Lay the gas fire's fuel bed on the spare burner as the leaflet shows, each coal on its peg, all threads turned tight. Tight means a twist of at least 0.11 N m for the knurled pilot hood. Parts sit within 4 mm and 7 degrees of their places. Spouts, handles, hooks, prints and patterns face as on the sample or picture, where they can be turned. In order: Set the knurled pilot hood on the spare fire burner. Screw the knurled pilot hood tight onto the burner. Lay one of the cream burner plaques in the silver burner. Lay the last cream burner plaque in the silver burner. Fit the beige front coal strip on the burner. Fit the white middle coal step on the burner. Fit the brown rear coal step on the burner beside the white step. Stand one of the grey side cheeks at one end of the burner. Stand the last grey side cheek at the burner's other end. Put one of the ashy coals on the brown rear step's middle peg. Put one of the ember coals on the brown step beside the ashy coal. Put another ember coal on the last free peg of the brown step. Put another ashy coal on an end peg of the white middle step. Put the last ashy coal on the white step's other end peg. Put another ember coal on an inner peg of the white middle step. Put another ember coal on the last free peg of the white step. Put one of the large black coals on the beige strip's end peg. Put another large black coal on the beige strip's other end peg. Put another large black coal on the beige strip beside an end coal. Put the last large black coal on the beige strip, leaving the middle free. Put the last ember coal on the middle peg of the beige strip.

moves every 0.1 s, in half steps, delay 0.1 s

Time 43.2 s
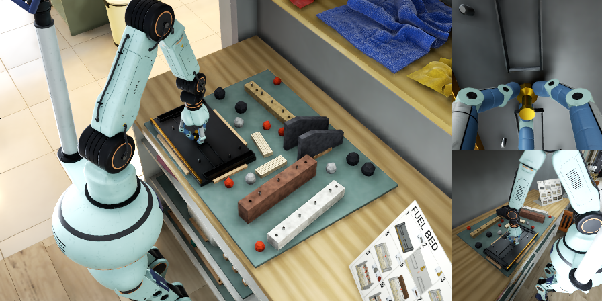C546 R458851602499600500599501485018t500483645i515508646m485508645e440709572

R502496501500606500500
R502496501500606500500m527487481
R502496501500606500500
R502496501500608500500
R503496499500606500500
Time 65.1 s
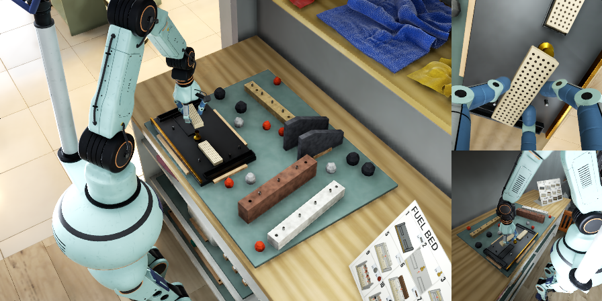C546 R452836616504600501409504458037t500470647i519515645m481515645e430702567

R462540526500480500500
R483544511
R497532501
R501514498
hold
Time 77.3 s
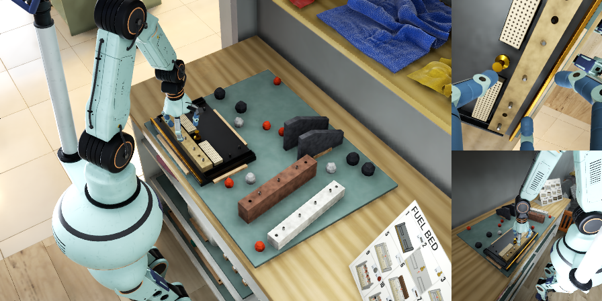C546 R449832594505600501410505456077t500453647i540523646m460523646e425695556

R580494435499528502500
R583498435499530502500
R584500433500532500500
R583500435500532500500
R584500433500534500500
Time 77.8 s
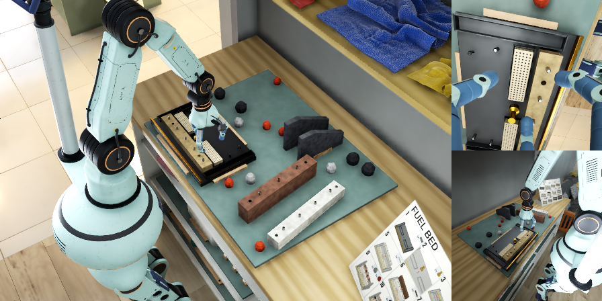C546 R471830576503600501402503482077t500453647i540523646m460523646e431695547

R584500433498534499500
R584500433498536499500
R583500435500536500500
R583502435500536500500
R584502433499536502500
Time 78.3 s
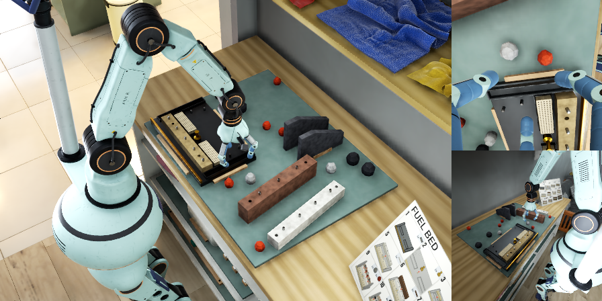C546 R494830559502600501401502515077t500453647i540523646m460523646e442697542

R584500433497536501500
R583500435498536499500
R583500435500534500500
R581500434500532500500
R581500434498532499500
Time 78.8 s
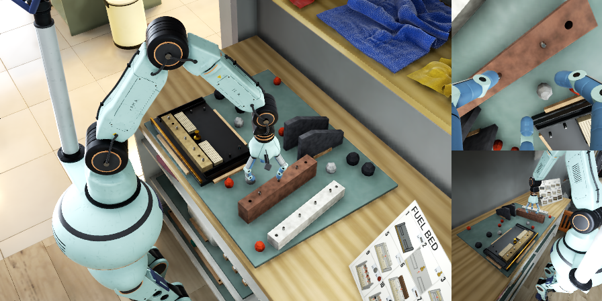C546 R517830540500600501412500547077t500453647i540523646m460523646e455704536

R582502436498530499500
R582506436499528502500
R577514436499526502500
R566528446498524499500
R552540459499518497500
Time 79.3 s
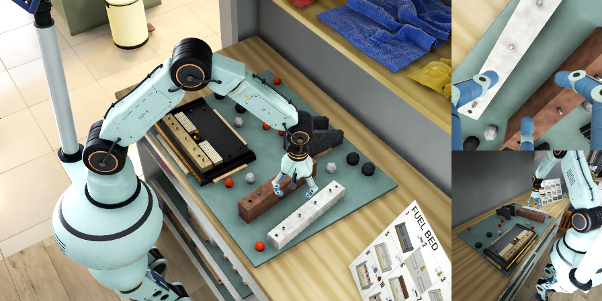C546 R539832523499600500428499569077t500453647i540523646m460523646e469714528

R530544477501512498500
R511540492500506500500
R503522499498502499500
hold
R499500502
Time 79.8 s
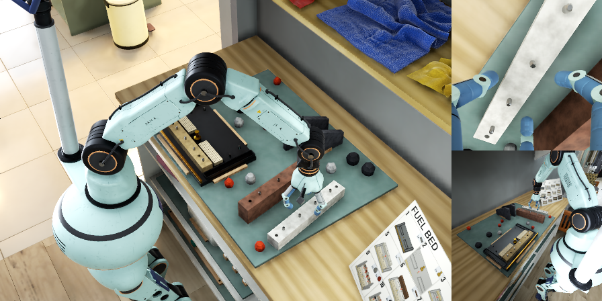C546 R544841518499600500433499575077t500453647i540523646m460523646e477723525

hold
R500502500
R500516500
R500530500
R501534503
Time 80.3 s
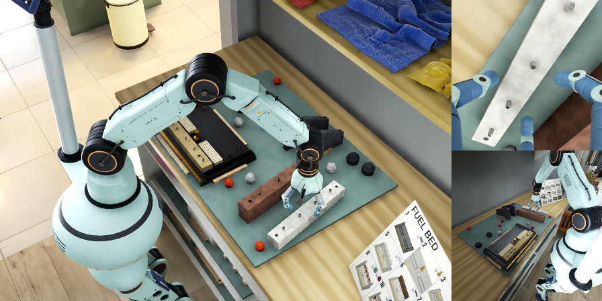C546 R544844519499600500433500575077t500453647i540523646m460523646e478724525

R502528501
R500520500
R498512499
R500506500
hold
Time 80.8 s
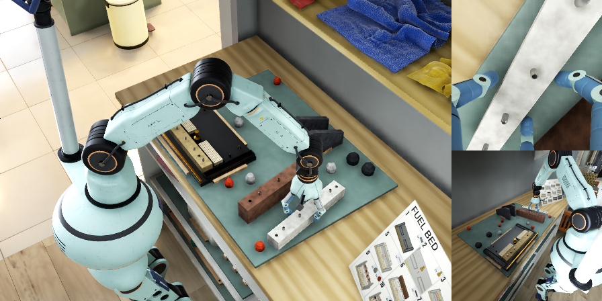C546 R544849519499600500433500575077t500453647i540523646m460523646e481728525

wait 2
Rt500512500i490494501m510494501
hold
Rt500512500i490494500m510494500
Rt500501500i496498500m507496500
Rt500510497i489493496m511492496
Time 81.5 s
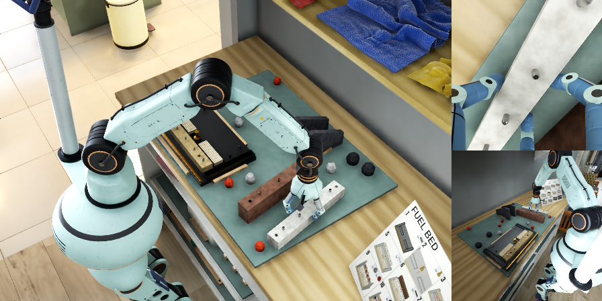C546 R544850519500600500433500575061t500461647i533520647m467520647e481728525

Rt500520493i478485491m521485491
Rt500529489i471481485m528481485
Ri477482488m523482488
Rt500532488i483480490m517480490
Rt500530489i490480492m510480492
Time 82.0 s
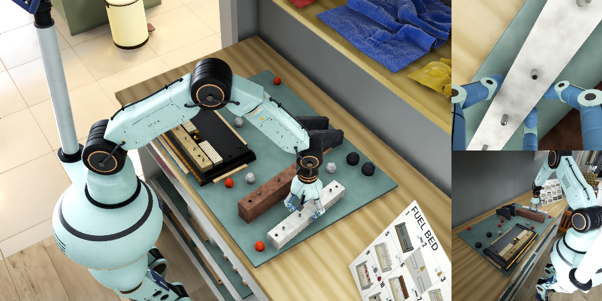C546 R544850519499600500433500575042t500462647i517518643m483518643e481728525

R500494500i491479492m509479492
R500486500
R500474500i492478493m508478493
R498462499t500530489i483483489m517483489
R498458499
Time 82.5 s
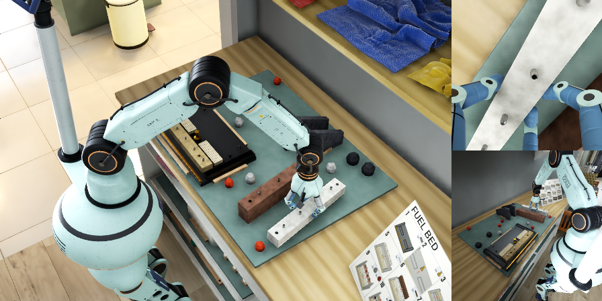C546 R544846519500600500433500575042t500461647i517517643m482517643e480726525

R500462500
R500474500
hold
hold
hold
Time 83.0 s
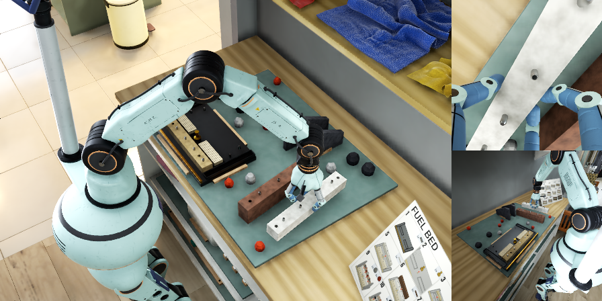C546 R544839519499600500433500575039t500462647i513518642m487517642e476722525

hold
R500480500
R500460500
R500438500
R500426500
R498412499
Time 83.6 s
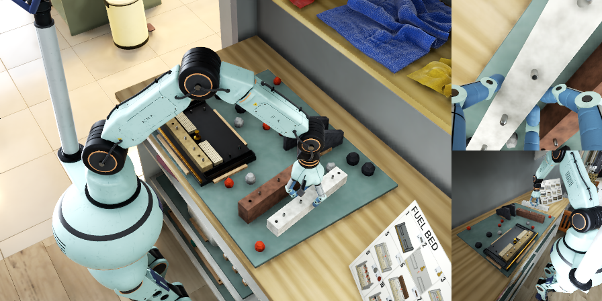C546 R544831519500600500433500575039t500462647i513518642m487517642e473719525

R496404503500498500500
R486414515500494500500
R472436533500490500500
R454468555500482500500
R439498572500476500500
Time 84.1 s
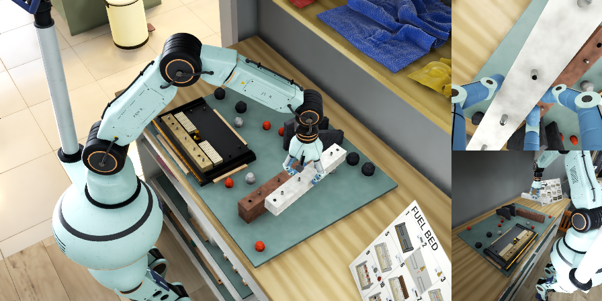C546 R541809522500600500430500572039t500462647i513518642m487517642e463709527

R434512576500472500500
R433514578500468500500
R433516578502468501500
R434516576503466499500
R434518576501464498500
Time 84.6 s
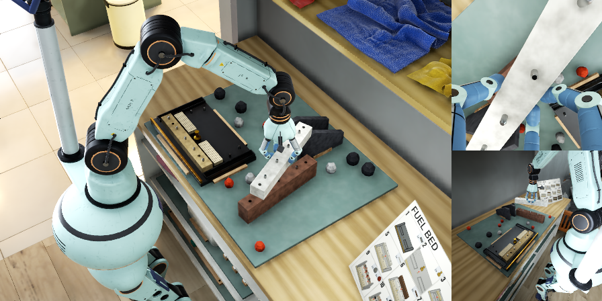C546 R524811543501600500414500551039t500462647i513518642m487517642e451701535

R435516575500466500500
R436516573500464500500
R439516570501464498500
R439514572503466499500
R439514572502466501500
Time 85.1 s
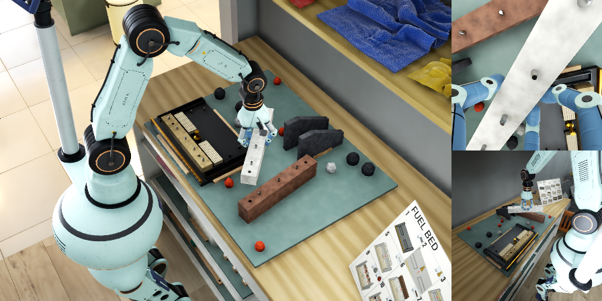C546 R506816563502600500402502519039t500462647i513518642m487517642e442697541

R438516574500464500500
R438516574501464498500
R436516573501466498500
R435516575500466500500i488482491m513483491
R437518575500466500500
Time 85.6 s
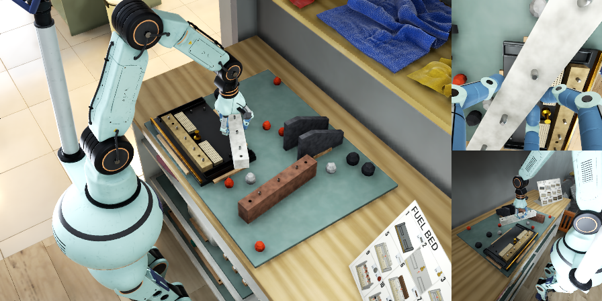C546 R489821583503600501401503485039t500462647i513518642m487517642e436696547

R437522575501468498500
R439530572501470498500
R445540564500472500500
R458548551502478501500
R472550533502484501500
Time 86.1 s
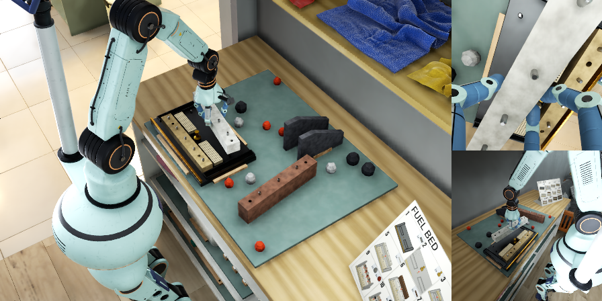C546 R472829603504600501410504456039t500462647i513518642m487517642e435699558

R485546517500488500500
R494538508501490498500
R498520504
hold
hold
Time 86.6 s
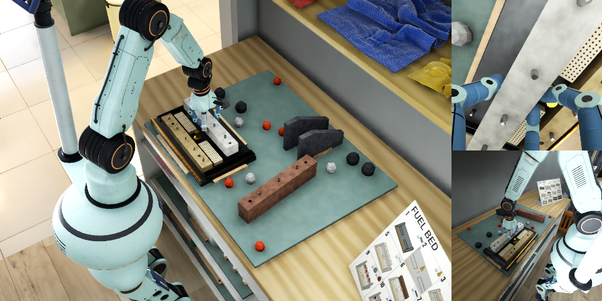C546 R467840608504600502416505447038t500462647i513518642m487517642e438704567

R497508496
R496516498502500501500
R498518499
R498516499
R500518500
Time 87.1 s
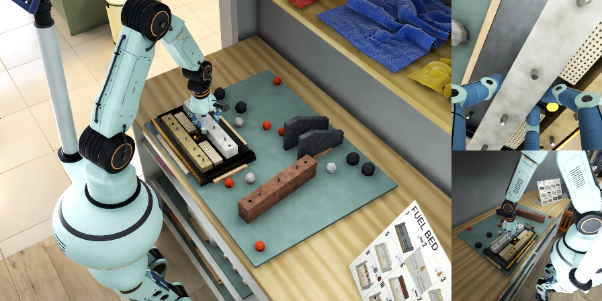C546 R467843608504600503416505447038t500462647i513518642m487517642e439706568

R500518500
R500512500
hold
hold
Rt500526491i488489493m511489493
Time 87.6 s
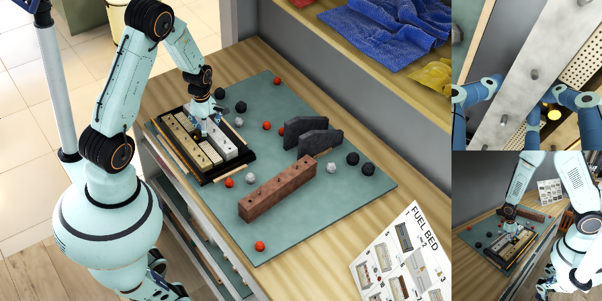C546 R467846608504600503416505447038t500462647i513518642m487518642e440707570

R500500500t500513497i502497500m498497500
Rt500497500i518506504m481506504
R499498497t500491500i526509504m474509504
R499492497t500489500i528510504m472510504
R500484500500502500500t500491500i520503502m481503502
R502466496500506500500t500497500i508498501m492498501
R505450489500512500500i501496500m498496500
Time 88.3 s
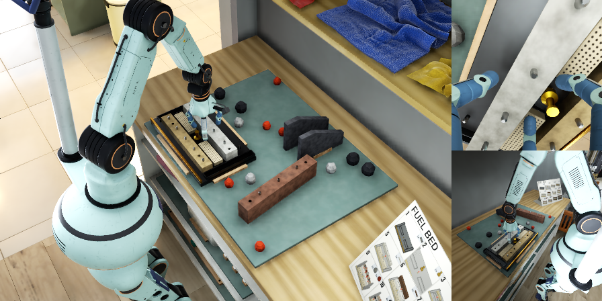C546 R467844607504600503415505447080t500452647i540527647m461527647e440706569

R523444469502522501500t500502500m501498500
R542450449501530503500
R551464440500534504500t500501500m501500500
R553480440499536502500
R554490442499536502500
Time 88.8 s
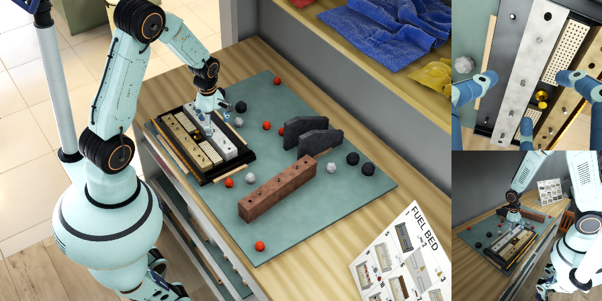C546 R474832598503600503406504467079t500453647i541524647m459524647e437700557

R551496443499536502500
R549498444499536502500
R548496446499536502500
R547496448499536502500
R547498448499534502500
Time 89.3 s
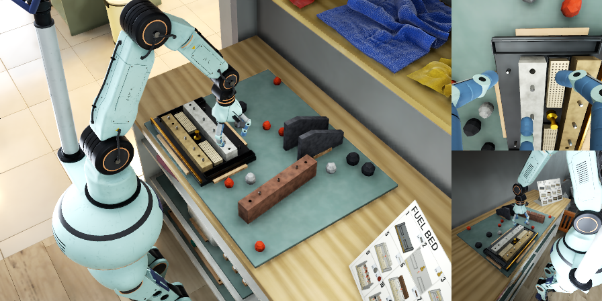C546 R488830582502600503400502502079t500453647i541524647m459524647e441699550

R547498448498536499500
R547498448498536499500
R547498448499536502500
R548498446499536502500
R549498444499536502500
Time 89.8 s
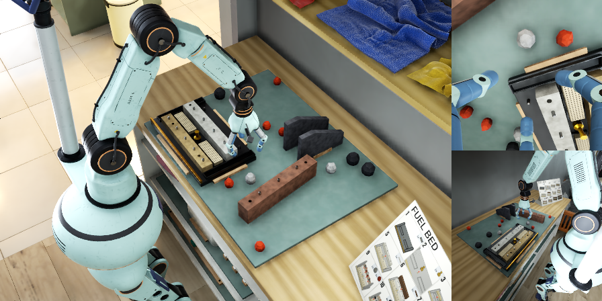C546 R501829568501600502406500535079t500453647i541524647m459524647e447701545

R551498445499536502500
R552500441497536501500
R556502439498534499500
R553508440498532499500
R551516445498528499500
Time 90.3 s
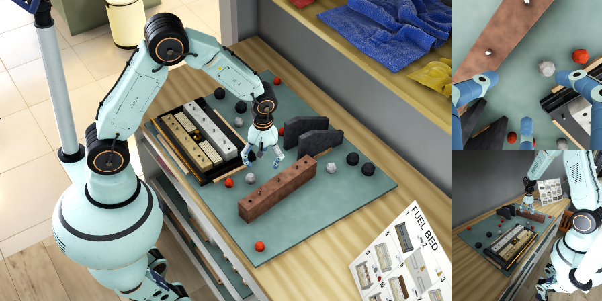C546 R515829552500600501423499564079t500453647i541524647m459524647e455704540

R536524460499522502500
R521528477499516502500
R509518491
hold
hold
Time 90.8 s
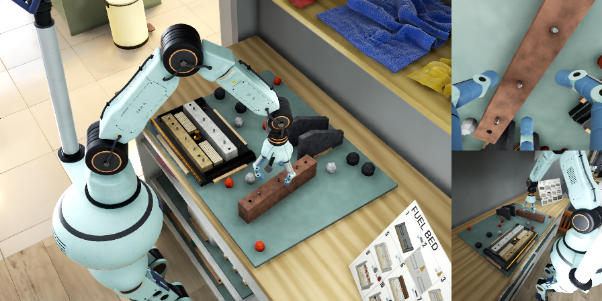C546 R524834543499600500436499577079t500453647i541524647m459524647e463710536

hold
hold
R500518500
R499536502
R499538502
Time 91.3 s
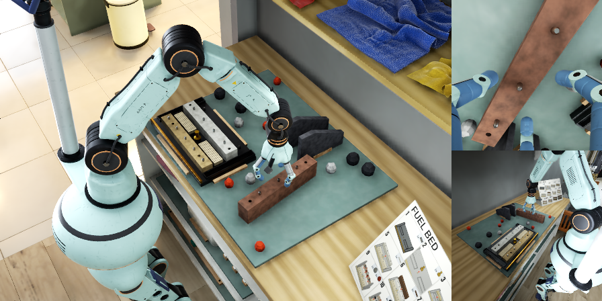C546 R524837543499600500436499577079t500453647i541524647m459524647e464710536

R500532500
R500522500
R500512500
R500506500
hold
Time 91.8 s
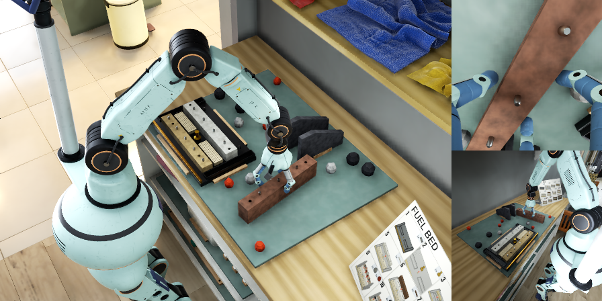C546 R524843543499600500436499577079t500453647i541524647m459524647e468714537

hold
Rt500506500i495497500m505497500
Rt500512500i490494500m510494500
Rt500512500i490494500m510494500
Rt500512500i489494500m511494500
Rt500502499i499499499m501499499
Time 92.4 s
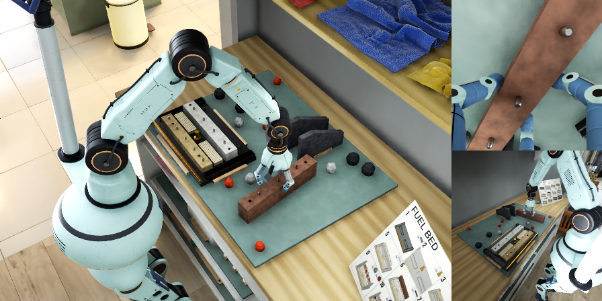C546 R524844543499600500436499577061t500461647i533519647m467520647e468714537

Rt500511496i489492496m511492496
Rt500521492i478485490m522485490
Rt500528490i471481486m529481486
Ri477481488m523481488
Rt500531488i484480490m516480490
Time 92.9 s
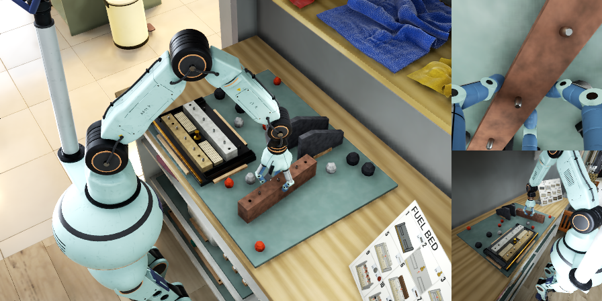C546 R524844543499600500436499577044t500462646i519518643m481518643e468714537

R500498500t500529490i490480493m510480493
R500490500i490479492m509479492
R500480500i491478492
R500466500i483483489m517483489
R500454500
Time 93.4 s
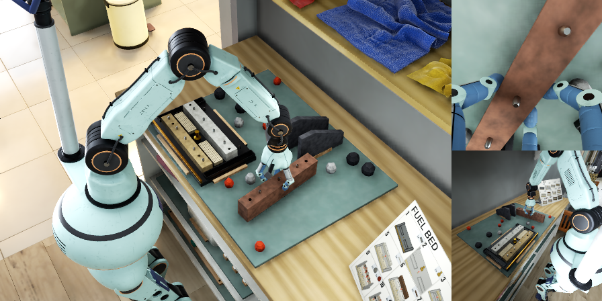C546 R524841543499600500436499577043t500461647i518516643m482516643e467713537

R498458499
R500466500m514484490
R500482500i489483491m511484491
R500492500
hold
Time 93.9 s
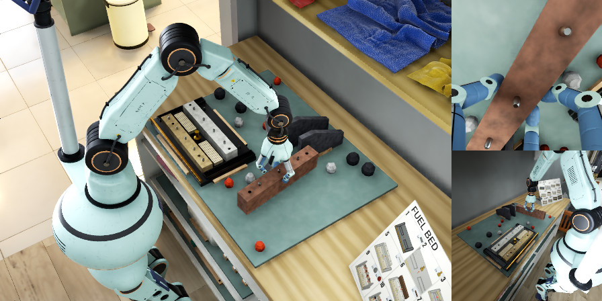C546 R524833543499600500436499577039t500461647i514517642m486517642e462709536

Rt500530489i490482491m510483492
R500496500
R500480500
R500460500i490481492m510482492
R498440499
R498424499
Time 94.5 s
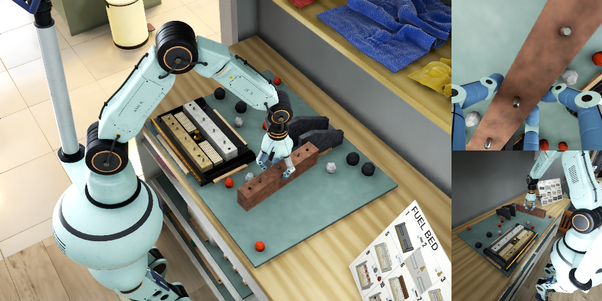C546 R524827543499600500436499577039t500461647i514517642m486517642e460707536

R498410499i491480491m509481492
R499404502
R491414518498508499500
R478436538498518499500
R465468563500530500500
